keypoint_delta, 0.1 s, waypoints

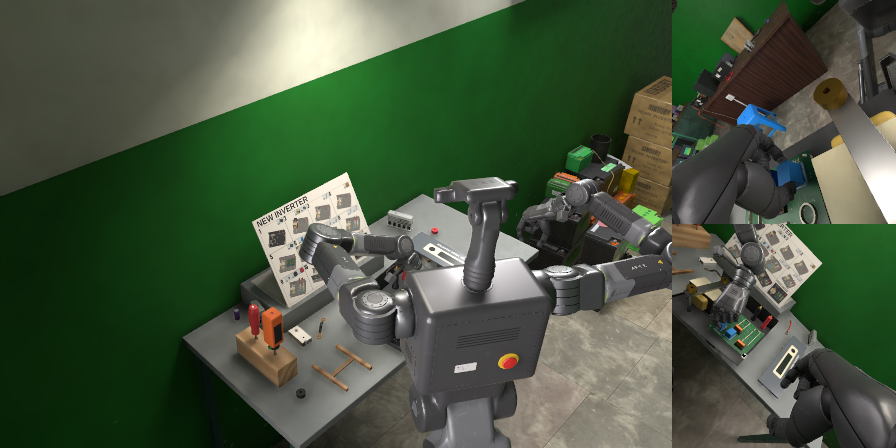R 571 1105 1484, 0 100 1, -83 0 55, 23, tips 15 21 124, 15 73 126, 7 43 74, -10 40 66, -21 40 59. L 279 1317 1441, 8 99 14, -88 0 47, 9, tips 14 -32 123, 15 -69 125, 7 -45 62, -10 -43 56, -22 -42 51. Base. Camera 1375, 0 57 82, 100 1 0

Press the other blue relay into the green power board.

R500501501504499499496499503t500500500i499500500m500500500r500500500l501500499 L499509499506500496490500504t507461479i509547475m500500500r500500500l501501501 B500500500
